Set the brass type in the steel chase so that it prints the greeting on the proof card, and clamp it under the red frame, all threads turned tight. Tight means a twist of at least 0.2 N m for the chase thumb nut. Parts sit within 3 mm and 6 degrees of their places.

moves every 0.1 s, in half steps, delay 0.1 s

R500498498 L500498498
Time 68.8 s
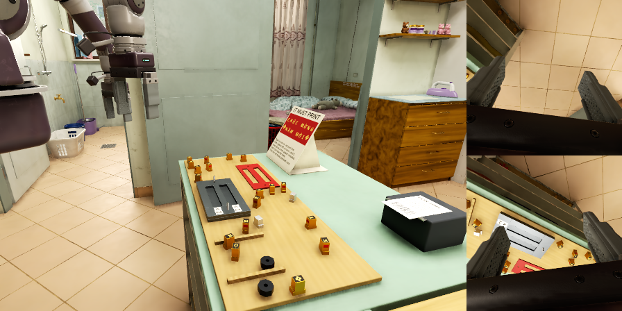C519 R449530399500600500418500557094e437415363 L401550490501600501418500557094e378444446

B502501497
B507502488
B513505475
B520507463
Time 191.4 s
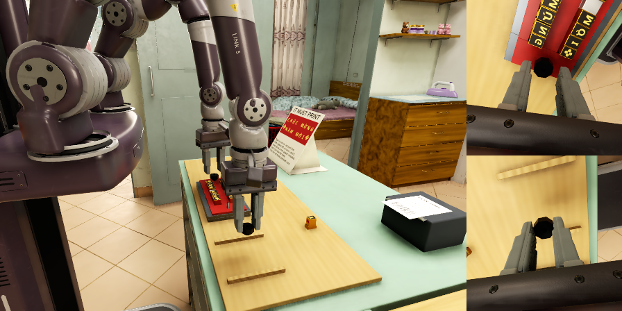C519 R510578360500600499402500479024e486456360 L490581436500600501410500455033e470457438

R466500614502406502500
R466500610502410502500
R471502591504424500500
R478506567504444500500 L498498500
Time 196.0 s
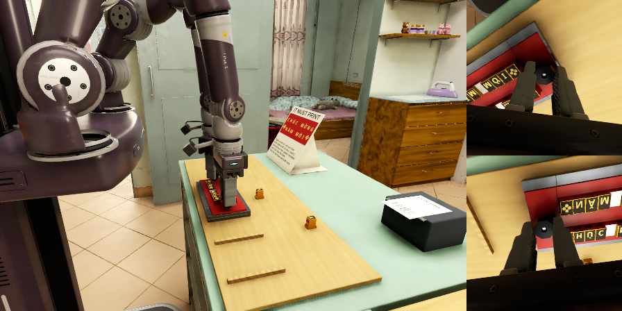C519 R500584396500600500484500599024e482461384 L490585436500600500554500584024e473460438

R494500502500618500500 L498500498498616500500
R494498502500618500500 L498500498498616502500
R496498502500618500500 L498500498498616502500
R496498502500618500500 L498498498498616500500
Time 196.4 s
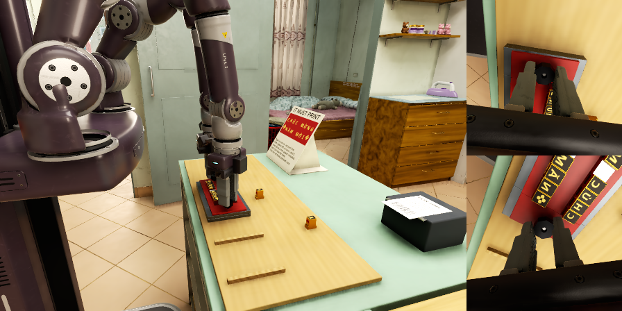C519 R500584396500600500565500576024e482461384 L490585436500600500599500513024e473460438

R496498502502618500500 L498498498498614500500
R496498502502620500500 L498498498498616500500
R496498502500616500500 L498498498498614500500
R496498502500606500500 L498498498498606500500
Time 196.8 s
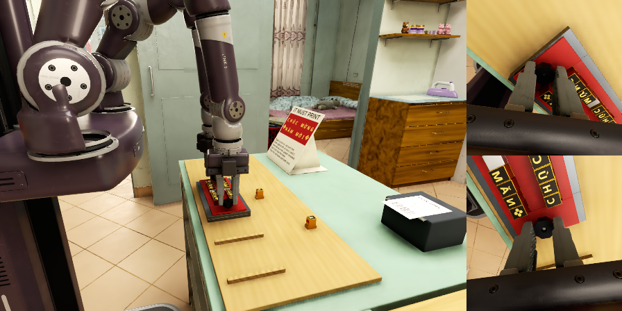C519 R500584396500600500600500497024e482461383 L490585436500600500574501432024e473460438

R496498502500592500510 L498498498498590500510
R496498502500556500509 L498498498498552500509
L498498500498518500500
R496496502500504500500
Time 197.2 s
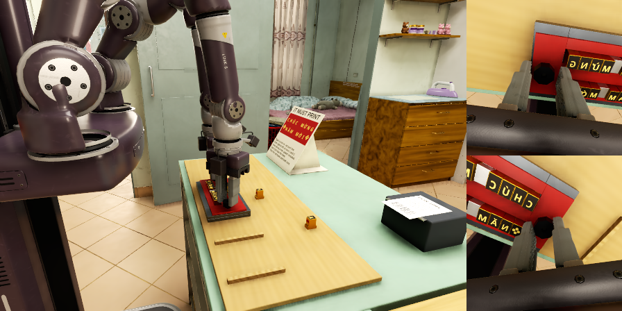C519 R500584396500600500579500439024e482461383 L490585436500600500520500402033e473460438

L498498500500500500500
hold
R500500500500494500500 L500498500500494500500
R500498500500462500500 L500498500500462500500
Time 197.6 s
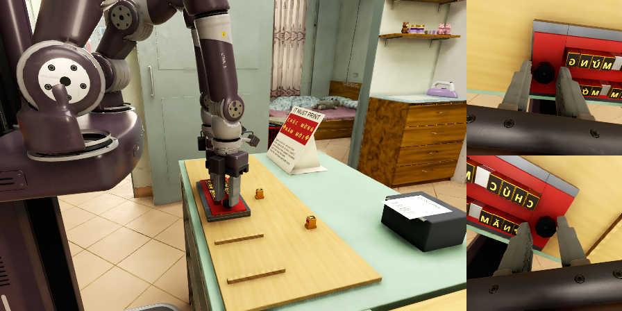C519 R500583396500600500578500437033e482461384 L490585436500600500518500402033e473460438

R500496500500426500500 L498496500502426500500
R498496500500402500500 L498496500502400498500
R498496500500388500500 L498498500502388498500
R498498500502382500500e494502496 L498498500500384500500e502502500
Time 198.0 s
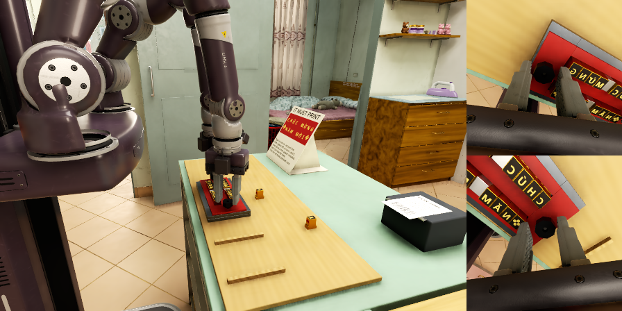C519 R500583396500600500598500480033e482461384 L490584436500600500561500421033e473460438

R498498498502384500500 L498498498500384500500
R498498498500384500500 L498498500502384500500
R498498500500384500500 L498498500502384500500
R498500500500382502500 L498498500502382500500
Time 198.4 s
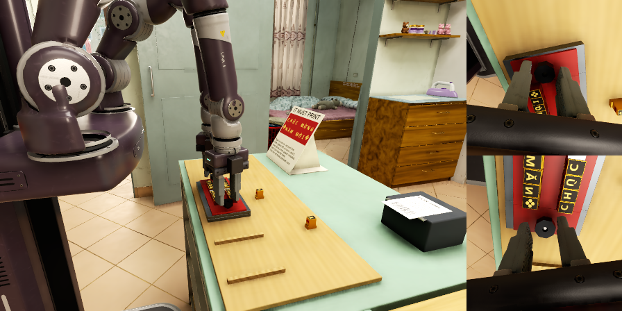C519 R500583396500600500585500553033e481461383 L490584436500600500599500485033e473460438

R498500500500384502500 L498500500502382500500
R498498500500384500500 L500500500500384498500
R498498500500382500500 L500498500500384498500
R498498500500382500500 L498498500502382500500
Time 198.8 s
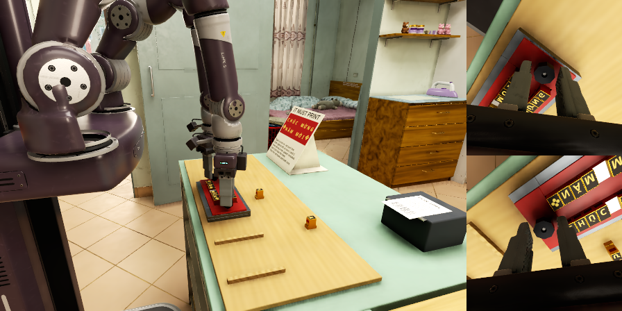C519 R500583396500600500513500599033e481461383 L490584436500600500575500567033e473460438

R500500500500384500500 L498498498502384500500
R500500498500384500500 L498500498500384500500
R498498498500382500500 L498498500500382498500
R498498500500382500500 L498498500502382500500
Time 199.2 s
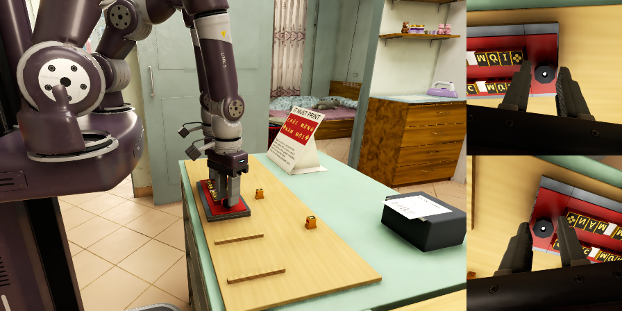C519 R500583396500600500425500566033e482461383 L490584436500600500486500599033e473460438

R498498502500384500500 L498498500502384500500
R498498500500384500500 L498500500500382498500
R498498498500384500500 L498498500500384498500
R500500500500382500500e496504496 L498498500502382500500e502500502
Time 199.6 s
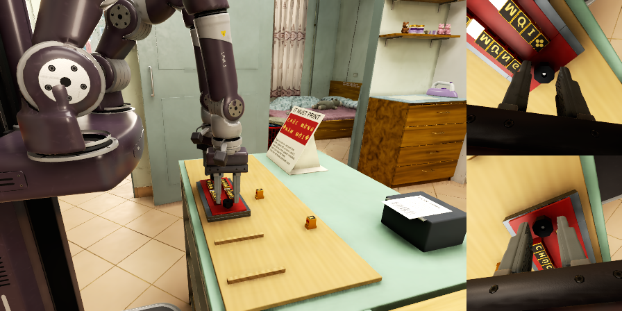C519 R500583396500600500401500485033e482460383 L490584436500600500415500553033e473460438

R498500500500382500500 L500498500502382500500
R498498500500382500500 L498500498502382498500
R498498500500384500500 L498498498500384498500
R498498500500394500500 L500498500500394498500
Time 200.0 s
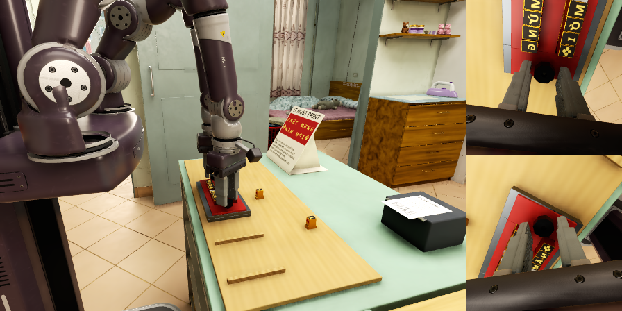C519 R500583396500600500449500414033e481461383 L490584436500600500405500468033e473460438

R498498500500410500500 L500498500502412500500
R500498500500446500500 L498500500502446500500
R500498498500482500500
L498498500
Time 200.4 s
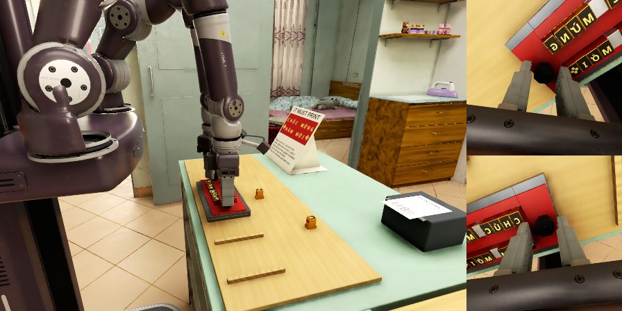C519 R500583396500600500510500401033e481461383 L490584436500600500443500418033e472460438

R498500500
hold
R500502500
R500504498500500500467 L498500500500500500467
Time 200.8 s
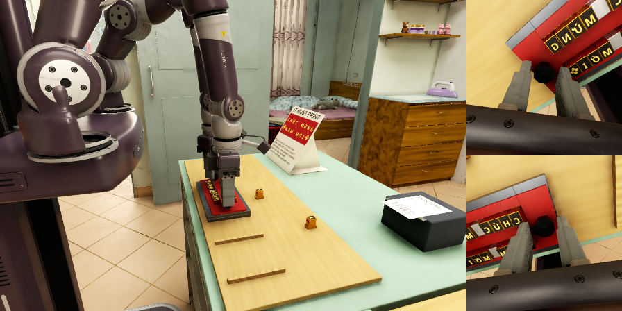C519 R500583396500600500511500401033e481461383 L490584436500600501443500418033e472460438

hold
hold
hold
R498500498500506500500 L498498500500506500500
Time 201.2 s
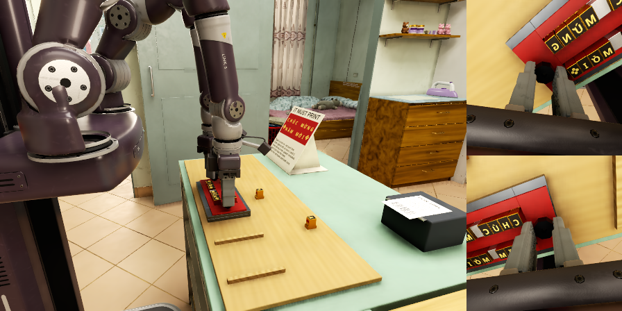C519 R500584396500600500511500401024e482461383 L490584436500600501443500418024e472460438

R498500498500538500500 L498498500498538500500
R498498498500574500500 L498498500498574500500
R498498498500598500500 L498498500500598500500
R498498498500612500500 L498498500500612500500
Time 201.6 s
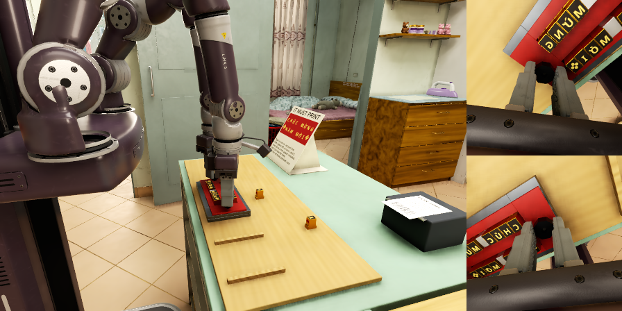C519 R500584396500600500484500401024e482461383 L490584436500600500423500436024e472460438

R498498498500618498500 L498498500498616502500
R498498498498618498500 L498498500498618502500
R498498498498616500500 L498498500500616500500
R498498498500616500500 L498498500500616500500
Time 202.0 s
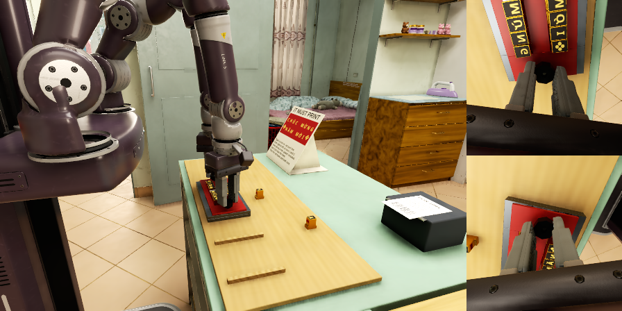C519 R500584396500600500421500439024e482461383 L490584436500600500400500506024e473460438

R498498498500618500500 L498498500500616502500
R498498498500618500500 L498498500500618502500
R498498498500616500500 L498498500500618500500
R498498498498616500500 L498498500498616500500
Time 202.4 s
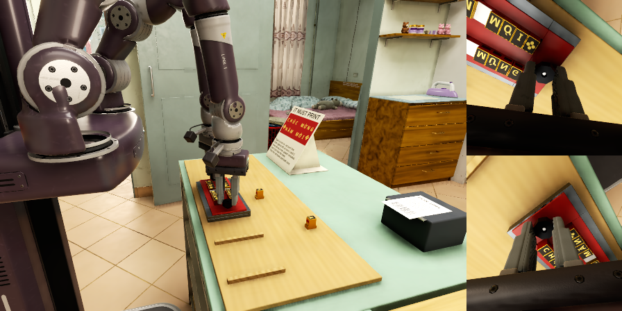C519 R500584396500600500405500532024e482461383 L490585436500600500449500586024e473460438

R498498498498618500500 L498498500498618502500
R498498498500618500500 L498498500500616502500
R498498498500618500500 L498498500500618500500
R498498498498616500500 L498498500500616500500
